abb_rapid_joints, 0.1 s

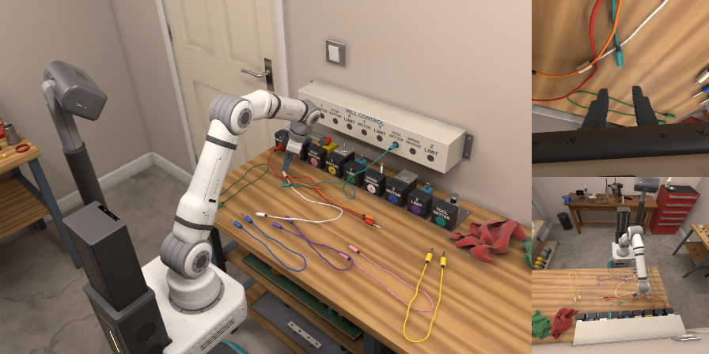R joints -5 33 89 20 71 -128, 594 119 102, -21 31 -93, -83 -56 0, 30. Torso joints 382. Base. Camera -434 -910 1110, 54 60 -59, 69 -71 -9
MoveAbsJ [-4.8,32.5,88.8,20.4,71.0,-128.0], vmax, fine, tool0;
g_MoveTo 30.3;
Set_torso [382.1];
Set_base [0.0,0.0,0.0];

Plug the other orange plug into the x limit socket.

MoveAbsJ [-4.7,34.9,90.8,20.9,67.0,-130.2], vmax, fine, tool0;
